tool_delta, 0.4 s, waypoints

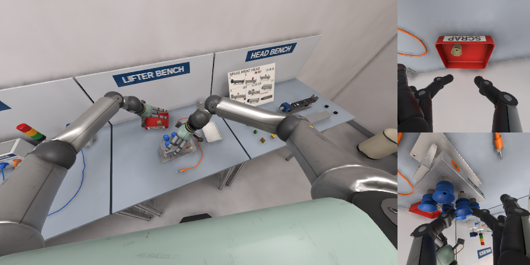R -119 594 407, -55 83 10, -23 -4 -97, 25, tips 0 -23 144, 23 76 146, 0 20 146, -23 76 146. L -309 609 611, 1 83 55, -100 0 1, 40, tips 0 30 145, 23 -102 129, 0 -28 146, -23 -98 134. Base. Camera 756, 0 79 61, 100 0 0

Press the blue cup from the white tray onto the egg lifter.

R510499512500499500484t500522491i500500500m500468484r500500500 L500500500t500500500i500501501m500501500r500495495 B500500500
